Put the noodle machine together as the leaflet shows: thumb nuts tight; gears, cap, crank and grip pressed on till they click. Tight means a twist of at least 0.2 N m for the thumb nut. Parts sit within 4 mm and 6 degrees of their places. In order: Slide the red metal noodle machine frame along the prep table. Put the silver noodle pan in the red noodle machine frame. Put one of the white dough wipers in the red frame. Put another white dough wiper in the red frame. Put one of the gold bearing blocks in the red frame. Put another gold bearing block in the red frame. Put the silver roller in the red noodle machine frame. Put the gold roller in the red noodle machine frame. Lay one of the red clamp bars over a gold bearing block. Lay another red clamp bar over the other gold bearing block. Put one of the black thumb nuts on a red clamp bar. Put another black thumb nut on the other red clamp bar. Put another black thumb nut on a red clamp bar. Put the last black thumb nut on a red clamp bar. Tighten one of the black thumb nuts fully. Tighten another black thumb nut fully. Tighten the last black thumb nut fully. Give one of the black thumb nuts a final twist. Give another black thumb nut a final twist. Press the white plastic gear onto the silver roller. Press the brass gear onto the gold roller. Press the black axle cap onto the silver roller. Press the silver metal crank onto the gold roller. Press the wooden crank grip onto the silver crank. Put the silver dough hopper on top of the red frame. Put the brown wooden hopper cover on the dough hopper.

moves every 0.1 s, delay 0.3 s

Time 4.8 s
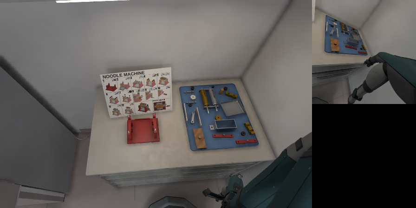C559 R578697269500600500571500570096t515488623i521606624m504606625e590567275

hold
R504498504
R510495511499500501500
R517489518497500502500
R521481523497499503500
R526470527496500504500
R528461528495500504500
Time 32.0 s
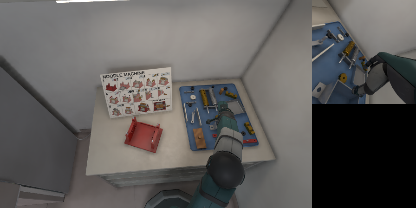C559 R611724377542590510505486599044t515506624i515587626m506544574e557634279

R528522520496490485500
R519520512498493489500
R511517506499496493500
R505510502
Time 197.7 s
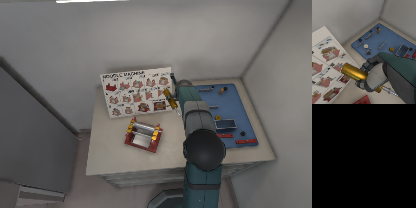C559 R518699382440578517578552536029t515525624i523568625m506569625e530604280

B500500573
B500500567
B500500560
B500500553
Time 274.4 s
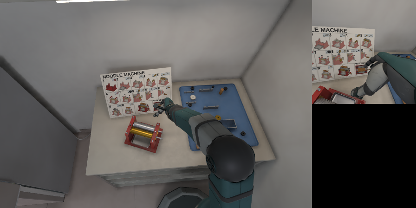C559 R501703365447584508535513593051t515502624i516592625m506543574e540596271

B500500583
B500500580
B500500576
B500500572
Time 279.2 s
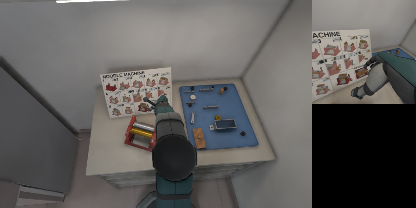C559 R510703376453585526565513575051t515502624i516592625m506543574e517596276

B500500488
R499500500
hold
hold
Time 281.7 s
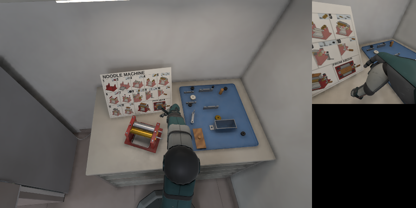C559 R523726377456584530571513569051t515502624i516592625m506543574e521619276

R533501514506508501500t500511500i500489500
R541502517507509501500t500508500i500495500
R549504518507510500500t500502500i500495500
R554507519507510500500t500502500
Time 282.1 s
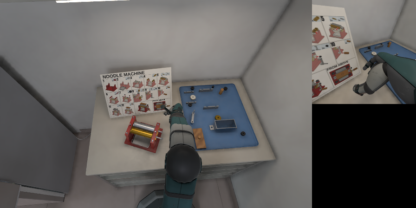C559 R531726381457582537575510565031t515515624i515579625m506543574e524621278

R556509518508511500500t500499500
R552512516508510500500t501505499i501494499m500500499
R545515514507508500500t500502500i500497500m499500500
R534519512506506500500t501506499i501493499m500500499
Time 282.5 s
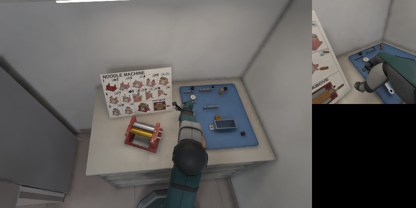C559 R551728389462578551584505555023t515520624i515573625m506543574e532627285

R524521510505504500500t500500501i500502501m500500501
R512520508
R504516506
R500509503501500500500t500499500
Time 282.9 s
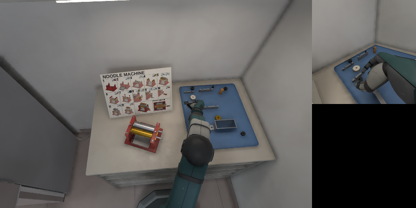C559 R568735396468572562589501545016t516524624i516568625m506543573e539636292

hold
hold
hold
R499509504
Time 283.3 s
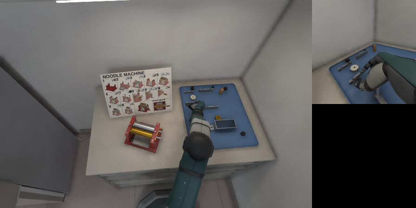C559 R568740398469571563589500545020t515522625i516571626m506543574e540640294

R497518507501499500500
R497521508
R497517507
R498509504
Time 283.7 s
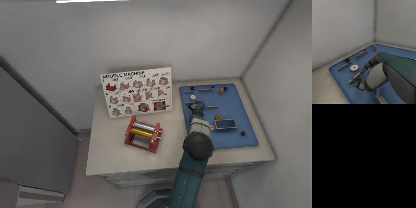C559 R568743399468571563589500545020t515522624i516571626m506543574e540642296

R498506501
R498503502
Ri499502500
Rt500505500i500494500
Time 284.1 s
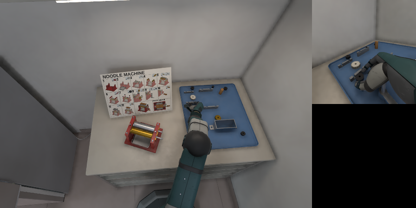C559 R567748401468571563589499546020t515522624i516571626m506543574e540646299

hold
R500500502t500505500i500493500
Rt500505500i500493500
Rt500502499i500496499
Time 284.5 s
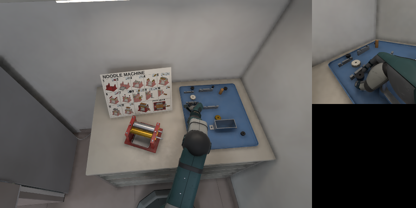C559 R567748401468571563589500546017t515524624i515568626m506543574e540646299

Rt500508498i501491497m500500498
Rt501512497i502489496m500500497
Rt500508498i501494498
Rm500500497
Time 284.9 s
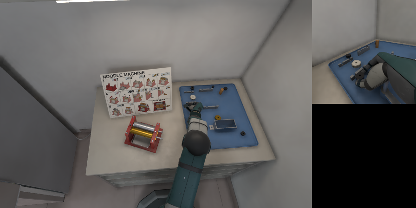C559 R567748402468571563589500546012t515526624i515563626m506543574e540647299

Rm500500497
Rm500500497
Rt501505499i501495499
Rt500501500i500498500m500500501
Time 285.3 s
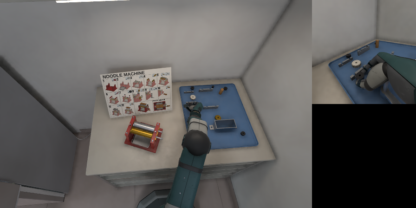C559 R567748402468571563589500546011t515527624i515563625m506544571e540647299

Rt500499500i500501500m500500502
Rt500497500i500503500
Rt500497500
hold
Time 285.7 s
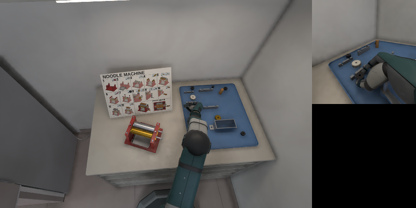C559 R567748402468571563589500546013t515526624i515565626m506544570e540647299

Rt500501500i500502500
Rt500501500
Ri499503500
R499500501500500500500
R499500502t500505500i500497500m500500504
Ri500496500
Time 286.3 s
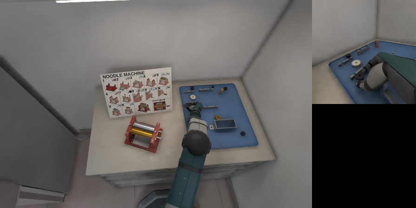C559 R567748402468571563589500546015t515525624i515567625m506544571e540647299

Ri500496500
hold
R498500502t501508498i502492498m500500498
Rt501514496i502487496m500500497
Rt501515495i502486495m500500497
Rt501514496i502487496m500500497
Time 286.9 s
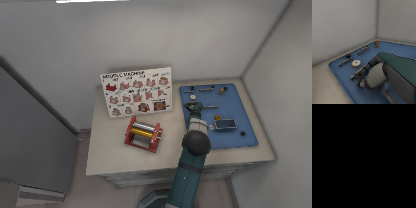C559 R567748402468571563589500546012t515527625i515565626m507544574e540647299

Rt502515496i503486496m500500497
R500501500t502513497i502488497m500500497
Rt502515496i502486496m500500497
Rt502516496m500500497
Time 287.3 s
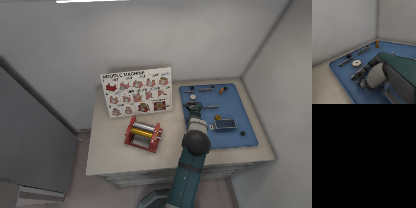C559 R567748402468571563589500546010t515529624i516563625m507544570e540647299

Rt502513496i502488496m500500497
R500500500t502512497m500500497
R500498500t502514496i502487496m500500497
R501496499t501509498i500492498
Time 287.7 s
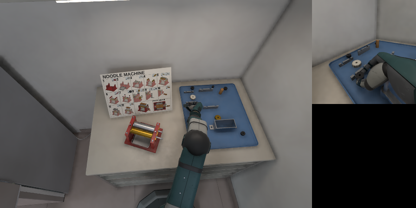C559 R567748402468571563589500546010t515529624i516563625m507544566e540647299

R501494498t501507499i500494499m500501498
R501494498
R501493498i501493498m500501500
R501494498
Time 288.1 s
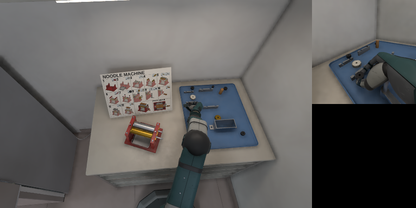C559 R567747402468571563589500546010t515529624i515564625m507544564e540646299

R501496498
hold
hold
hold
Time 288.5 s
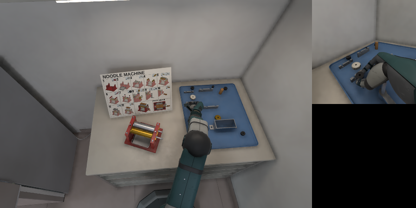C559 R568744401468571563589499546011t515529625i515564625m507545563e540644297

R498492499
R494485497500499500500
R485483492500498500500
R474487487500497500500
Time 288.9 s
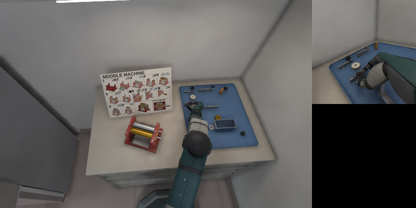C559 R567742401468571563589500546011t515529625i515564625m507545563e540643297

R464494482500495500500
R460501478500494500500t501508498
R460508477499495500500t501510497i502491497
R465513479499495501500t501511497i502489497
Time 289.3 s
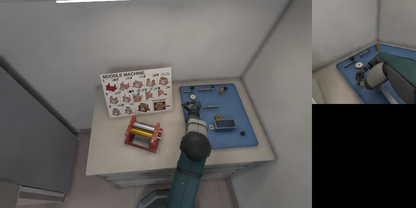C559 R556738394465571561586499550011t515529625i515564625m507545563e535636293

R473518485500496500500t501512496i502488496
R482521490500497500500t501507498i501493498m500500499
R490520495
R496515498t500505499i500495499m499500500
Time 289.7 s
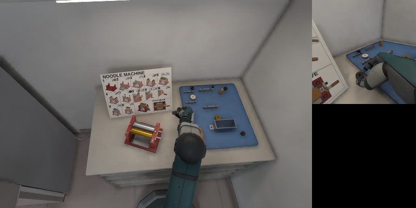C559 R543744386461571559583499556010t515529624i516564625m507545563e531634292

R499508500t500502500i500498500m500500501
Rt500499500i500501500
Rt500497500i500503500
Rt500495500i500505500
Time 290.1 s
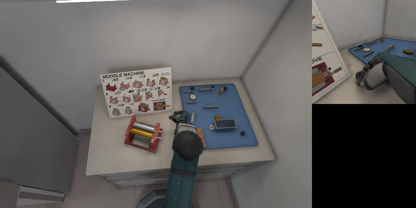C559 R542749385461571559583500556011t515528624i515564625m506545563e531637295

Rt500493500i500507500m500501503
Rm500498507
Rm499498508
Rm499499507
hold
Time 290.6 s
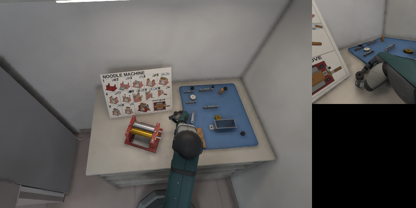C559 R542749385461571558583500556020t516523624i515571625m507545565e531637295

hold
Rm500500501
Rm500500501
hold
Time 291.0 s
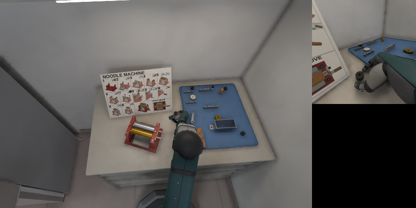C559 R542749385461571558583500556023t515520624i515573625m506544574e531637295

hold
R498500502
R497499503t500505500i500495500
hold
R499500501i500495500
Rt500504500i500495500
Rt500504500i500495500
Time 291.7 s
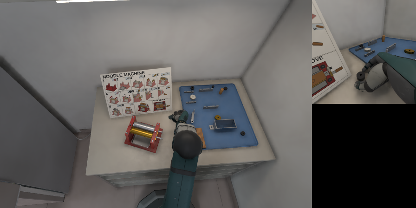C559 R541749386460571558582500557017t516524624i515569625m506544574e530637295

Ri500495500
Rt499500500i500498500
Rt500506498i501493498m500500499
Rt501512497i502488496m500500497
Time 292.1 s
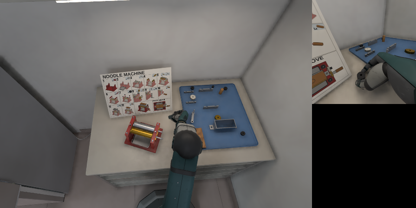C559 R541749386460571558582500557013t516527625i515566626m506544574e530637296

Rt501516496i502485495
Rt501515496m500500497
Rt501516496m500500497
Rm500500497
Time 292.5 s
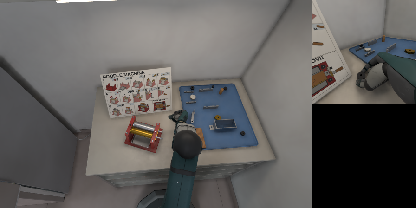C559 R541749386460571558582500557011t515527624i516563625m506544572e530637296

Rm500500497
Rm500500497
hold
Rm500500497
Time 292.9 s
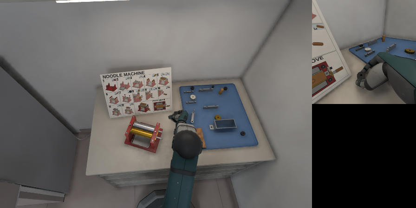C559 R541749386460571558582500557011t516528624i516564625m506544567e530637296

R500498500500500500500
R499491500
R496482500m500501498
R488473499500498500500
R478469498500496500500
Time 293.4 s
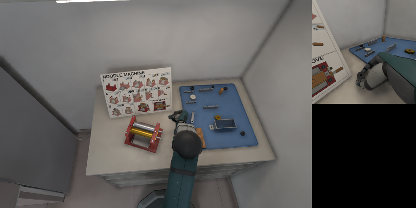C559 R541748386460571558582500557011t516528624i516564625m506544564e530637295

R467466497500494500500
R457464495499492500500
R449463493499491500500
R444464490499490500500
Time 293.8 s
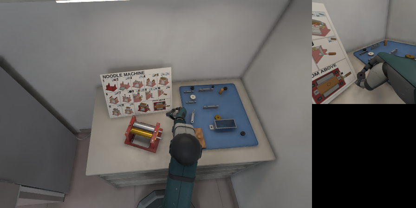C559 R533736385457571556580500561011t516528624i516564625m506545563e525628288

R441466487500489500500
R439468485500489500500
R439472482499488500500
R441475480499488500500
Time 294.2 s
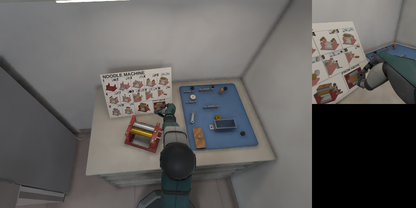C559 R508719380449571548569500573011t516528624i516564625m506545563e517618276

R445481479499489501500
R451487479499490501500
R460497482499492500500
R468506485500493500500
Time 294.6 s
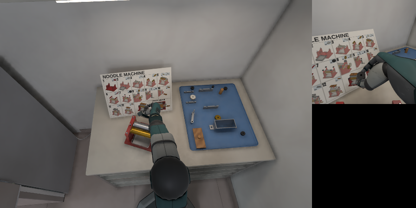C559 R488710373443572540558501581011t516528624i516564625m506545563e511613265

R480513491
R490515496
R496510499
hold
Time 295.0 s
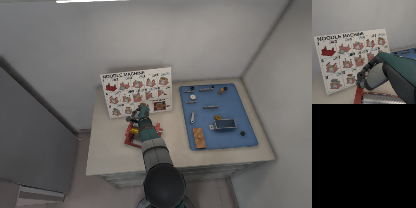C559 R475713366439572534550501587011t516528624i516564625m506545563e508612263

R499500499500500500500
R500500500
R500501500
R500504500
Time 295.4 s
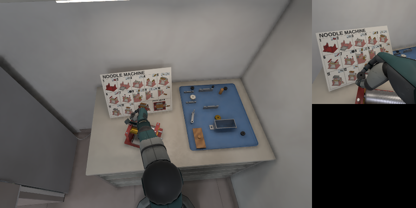C559 R474714366439572534550501587011t516528624i516564625m506545563e508613265

R500508499501500500500
R501510499
R501511500
R500507500
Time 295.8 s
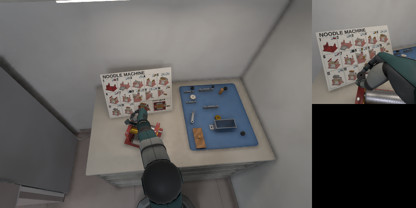C559 R474716366439571534550501587011t516528624i516564625m506545563e507613266

hold
hold
hold
Rt501508498i501493498
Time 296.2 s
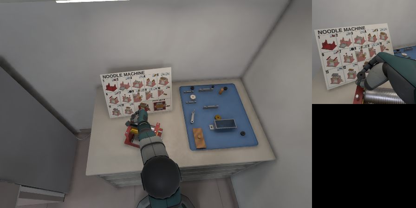C559 R475719366439571535550500587012t516528624i516565625m506545563e507614268

Rt499500500i500499500
Rt500498500i500502500
Rt500496500i500504500
Rt500494500i500506500m500499503
Rt499495500i500506500m500499507
Rt499497500i500503500m500498507
Rm500499507
R500497500m500500505
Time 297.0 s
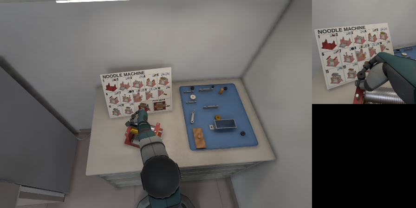C559 R475719366439571535550501587020t516523624i516571625m506544566e507615268

R500493500
R500488500
R500485500
R500486500m500500501
